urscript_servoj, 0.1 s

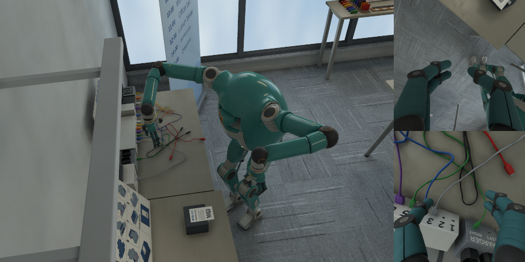R joints 85 81 -74 107 88 -76 -39, 475 -321 837, 1 -2 -100, 7 100 -2, 98, tips 0 -59 146, 12 56 147, -12 56 147. L joints 84 115 -60 122 -68 82 -60, 361 405 985, 1 -5 -100, 1 -100 5, 30, tips 0 24 145, 12 -23 146, -12 -23 146. Torso joints 431. Base. Camera 1141 1067 2312, -43 -59 -69, -78 62 -5
servoj([1.4887, 1.4125, -1.2986, 1.8664, 1.5380, -1.3210, -0.6852]) # right
rq_move(57) # right
set_thumb([0.000, -0.059, 0.146]) # right
set_index([0.012, 0.056, 0.147]) # right
set_middle([-0.012, 0.056, 0.147]) # right
servoj([1.4627, 2.0075, -1.0558, 2.1246, -1.1953, 1.4317, -1.0435]) # left
rq_move(194) # left
set_thumb([0.000, 0.024, 0.145]) # left
set_index([0.012, -0.023, 0.146]) # left
set_middle([-0.012, -0.023, 0.146]) # left
set_torso([0.431])
set_base([0.000, 0.000, 0.0000])

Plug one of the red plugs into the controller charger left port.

servoj([1.4922, 1.3744, -1.2953, 1.9414, 1.5030, -1.3187, -0.7964]) # right
rq_move(89) # right
set_thumb([0.000, -0.053, 0.146]) # right
set_index([0.012, 0.044, 0.147]) # right
set_middle([-0.012, 0.044, 0.147]) # right
set_middle([-0.012, -0.024, 0.146]) # left
set_base([0.000, 0.000, -0.0002])
